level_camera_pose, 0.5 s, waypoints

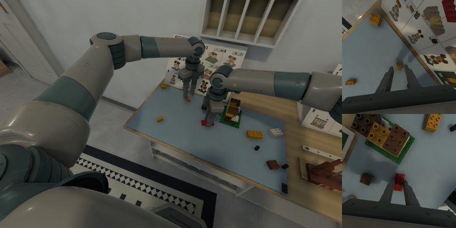R 185 553 434, 0 100 0, -3 0 -100, 31. L 99 519 602, 0 100 0, 84 0 54, 38. Camera 577, 0 75 66, 100 0 0
R546638358500600500497500400031 L525630400500600500584500554038

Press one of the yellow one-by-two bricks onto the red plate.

R551625361500600500515500401000 L525630401
